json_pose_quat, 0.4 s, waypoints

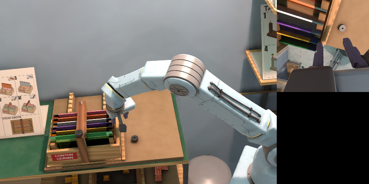R 656 48 180, 21 -11 -97, -51 -86 -1, 43. Base. Camera 40 873 1218, 39 -64 -66, -88 -46 -7
{"arm": {"position": [0.656, 0.048, 0.180], "rotation": [0.025, 0.958, -0.261, 0.117], "gripper": 0.043}, "base": [0.000, 0.000, 0.000]}

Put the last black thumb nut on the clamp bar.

{"arm": {"position": [0.623, 0.001, 0.108], "rotation": [0.032, 0.960, -0.246, 0.133]}}
